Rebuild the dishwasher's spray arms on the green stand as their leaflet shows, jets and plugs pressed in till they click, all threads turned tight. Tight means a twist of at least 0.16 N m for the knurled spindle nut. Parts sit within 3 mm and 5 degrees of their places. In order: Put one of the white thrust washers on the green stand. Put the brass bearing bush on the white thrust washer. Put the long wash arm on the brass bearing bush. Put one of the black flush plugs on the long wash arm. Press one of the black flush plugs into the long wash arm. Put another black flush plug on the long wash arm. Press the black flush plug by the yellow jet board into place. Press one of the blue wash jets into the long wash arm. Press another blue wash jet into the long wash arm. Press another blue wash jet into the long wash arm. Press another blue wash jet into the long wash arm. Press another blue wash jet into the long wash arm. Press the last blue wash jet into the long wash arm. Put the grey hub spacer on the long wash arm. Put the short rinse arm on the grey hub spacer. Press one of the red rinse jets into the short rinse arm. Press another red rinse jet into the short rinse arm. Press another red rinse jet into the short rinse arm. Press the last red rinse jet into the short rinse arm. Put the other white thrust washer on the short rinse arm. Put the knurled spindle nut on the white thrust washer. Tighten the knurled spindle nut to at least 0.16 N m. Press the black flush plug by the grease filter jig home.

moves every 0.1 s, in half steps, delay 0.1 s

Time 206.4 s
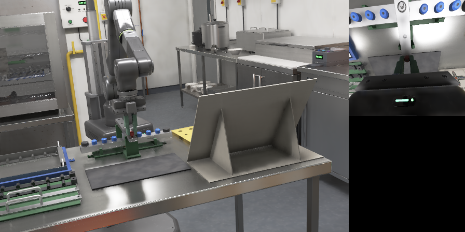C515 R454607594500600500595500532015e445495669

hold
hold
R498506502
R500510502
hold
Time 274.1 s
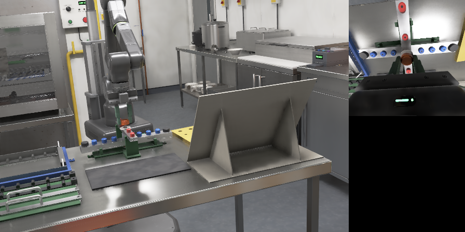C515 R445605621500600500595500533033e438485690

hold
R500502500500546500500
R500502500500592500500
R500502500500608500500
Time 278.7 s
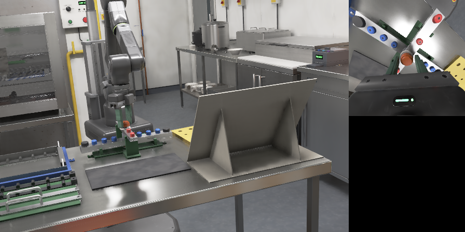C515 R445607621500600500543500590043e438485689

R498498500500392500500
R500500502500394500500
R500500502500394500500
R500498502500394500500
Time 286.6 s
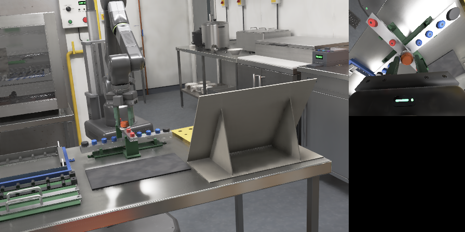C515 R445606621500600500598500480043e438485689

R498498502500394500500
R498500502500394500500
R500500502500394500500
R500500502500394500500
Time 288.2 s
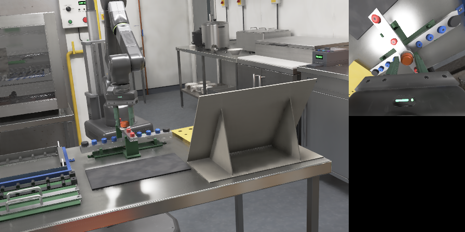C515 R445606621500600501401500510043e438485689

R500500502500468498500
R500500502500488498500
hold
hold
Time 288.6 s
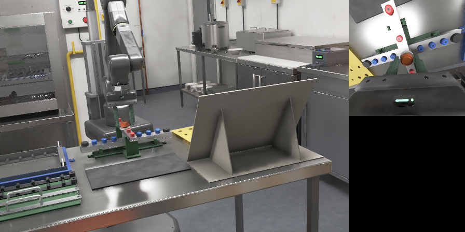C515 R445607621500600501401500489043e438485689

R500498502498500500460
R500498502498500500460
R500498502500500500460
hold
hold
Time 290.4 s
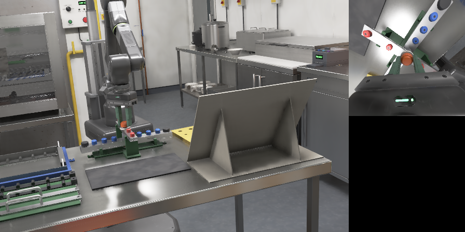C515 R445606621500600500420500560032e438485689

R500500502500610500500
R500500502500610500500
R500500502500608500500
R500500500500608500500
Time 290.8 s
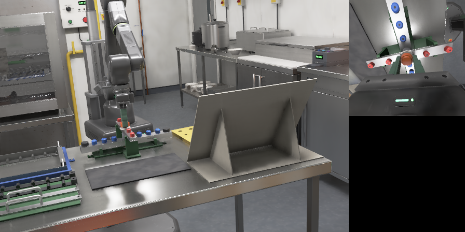C515 R445607621500600500491500600032e438485689

R500500500500608500500
R500500500500608500500
R500500500500610500500
R500500500500610500500
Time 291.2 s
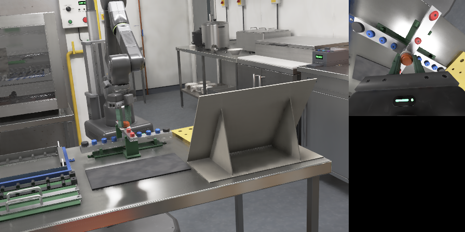C515 R445607621500600500567500574032e438485689

R500498500500608500500
R500498500500608500500
R500498500500610500500
R500498500500610500500
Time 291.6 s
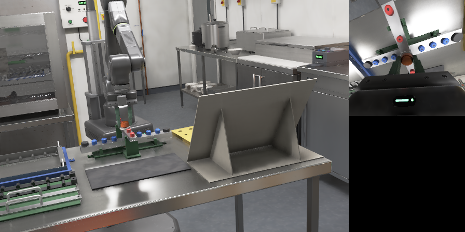C515 R445607621500600500600500499032e438485689

R498498500500608500500
R498498500500608500500
R498498500500608500500
R498498500500608500500
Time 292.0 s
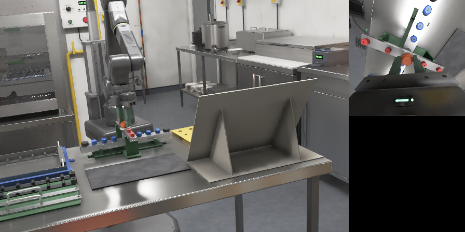C515 R445607621500600500567500425032e438485689

R498498500500610500500
R498498500500610500500
R498498500500608500500
R498498500500608500500
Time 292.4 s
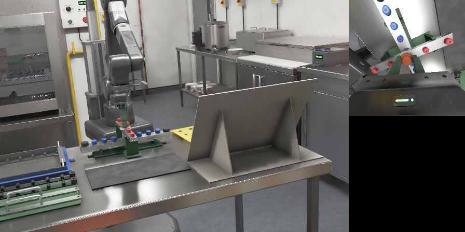C515 R445607621500600500489500401032e438485689

R498498500500610500500
R498498500500602500500
R498498502500562500500
R498498502500522500500
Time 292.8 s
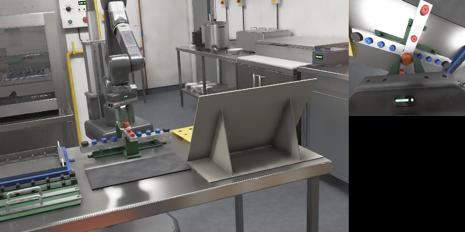C515 R445607621500600500421500439032e438485689

hold
hold
R498498502500500500510
hold
hold
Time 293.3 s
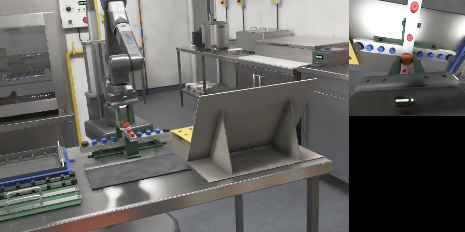C515 R445607621500600500415500447032e438485689

hold
R498498502500492500500
R500498500500454500500
R500500500500414500500
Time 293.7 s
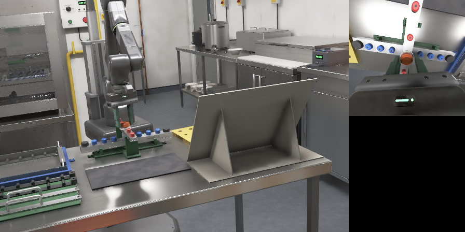C515 R445607621500600500419500441042e438485689

R500500502500396500500
R500498502500394500500
R500498502500394500500
R500500502500394500500
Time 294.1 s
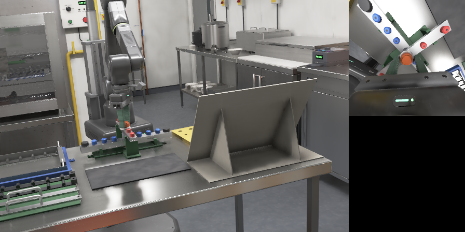C515 R445607621500600500484500401042e438485689

R500500502500394500500
R498498502500394500500
R498498502500394500500
R500498502500394500500
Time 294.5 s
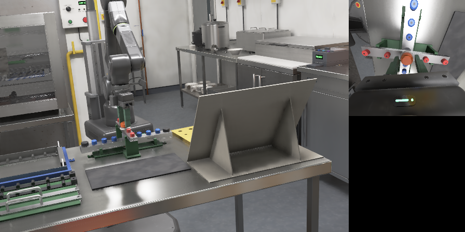C515 R445607621500600500561500421042e438485689

R500500502500392500500
R500500500500392500500
R498500500502394500500
R500498502502394500500
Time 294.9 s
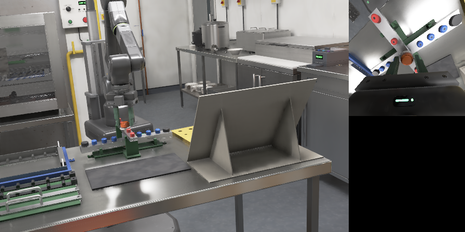C515 R445607621500600500600500491042e438485689

R500498502500394500500
R500498502498394500500
R500500502500394500500
R500500502500394500500
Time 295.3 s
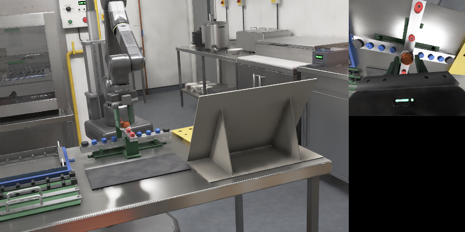C515 R445607621500600500575500566042e438485689

R498498500500394500500
R498498502500394500500
R500500502500394500500
R500500502500394500500
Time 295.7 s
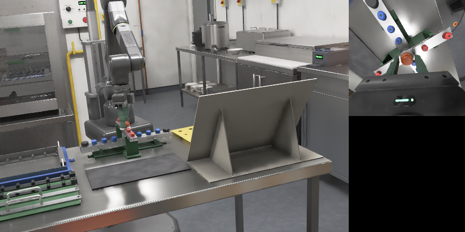C515 R445607621500600500504500600042e438485689

R500498502500394500500
R500498502500394500500
R500498502500392500500
R498500500500392498500
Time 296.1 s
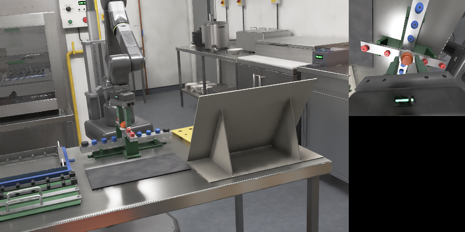C515 R445607621500600500430500571042e438485689

R498500500500394498500
R500498502500400500500
R500500502500424500500
R500500502500454500500
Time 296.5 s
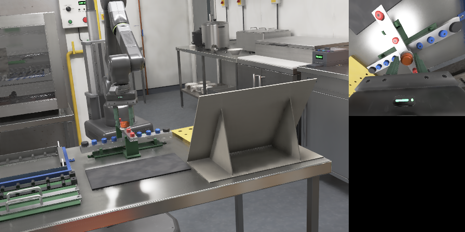C515 R445607621500600500400500502042e438485689

R500500502500480500500
hold
hold
R498500502500500500460
R498500500500500500460
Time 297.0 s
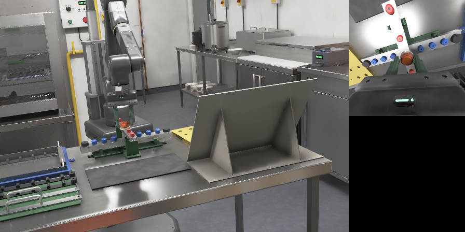C515 R445607621500600500401500488042e438485688

R500498500500500500460
R500498502500500500461
hold
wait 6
R498498502500546500500
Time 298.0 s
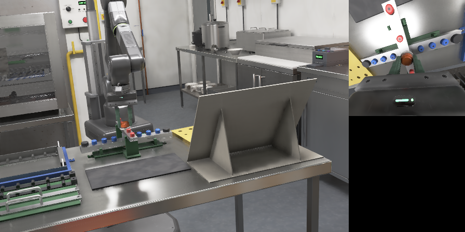C515 R445607621500600500401500487032e438485688

R498498502500592500500
R498498502500608500500
R498498502500608502500
R500498502500608502500
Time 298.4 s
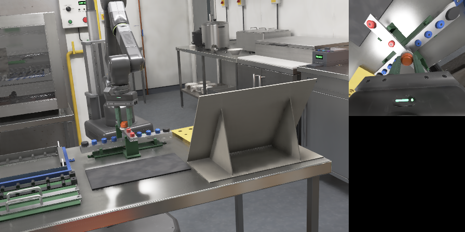C515 R445607621500600500409500542032e438485688

R500498502500610500500
R500498502500610500500
R500498502500608502500
R500498502500608502500
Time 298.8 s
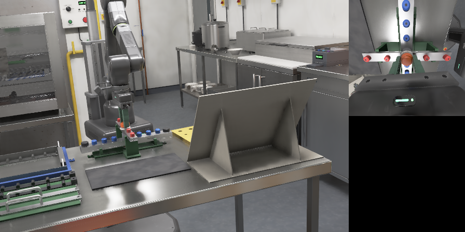C515 R445607621500600500470500595032e438485688

R500498500500610500500
R500498500500610500500
R500498500500608500500
R500498500500608500500
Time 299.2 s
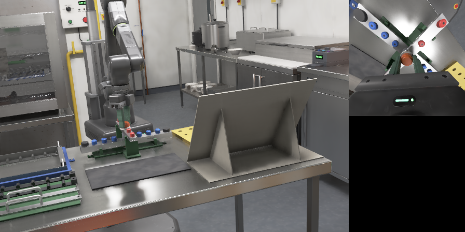C515 R445607621500600500551500586032e438485688

R500498500500610500500
R500498500500610500500
R500498500500608500500
R500498500500608500500
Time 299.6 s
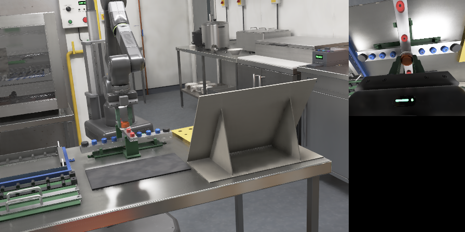C515 R445607621500600500598500520032e438485689

R500498500500610500500
R498496500500610500500
R498496500500608500500
R498496500500608500500
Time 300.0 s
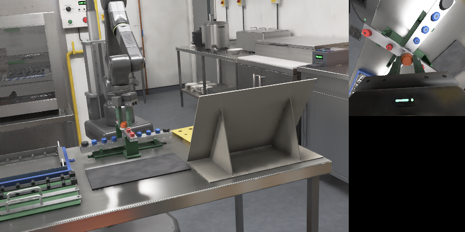C515 R445607621500600500581500441032e438485689

R498496500500610500500
R498496500500610500500
R498496500500608500500
R498496500500608500500
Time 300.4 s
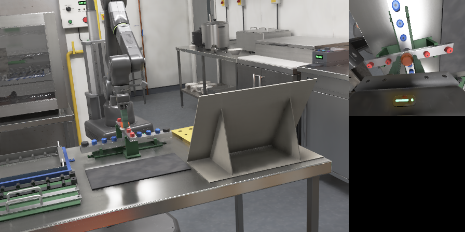C515 R445607621500600500510500401032e438485689

R498496500500610500500
R498496500500610500500
R498496500500600500500
R498496502500562500500
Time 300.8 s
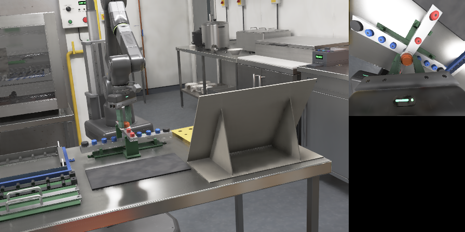C515 R445607621500600500433500426032e438485688

R498496502500522500500
hold
hold
R498496502500500500510
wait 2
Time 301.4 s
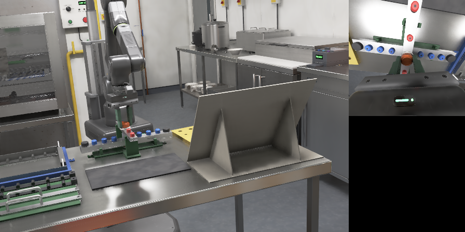C515 R445607621500600500415500447032e438485688

hold
hold
hold
R500500502500492500500
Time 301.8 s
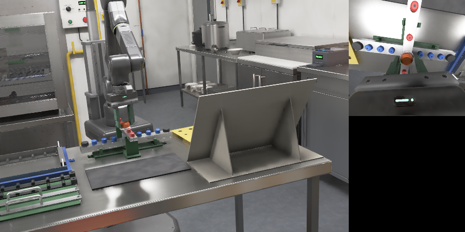C515 R445607621500600500415500447042e438485689

R500500502500454500500
R500500502500414500500
R500498500500398500500
R498498500500394500500
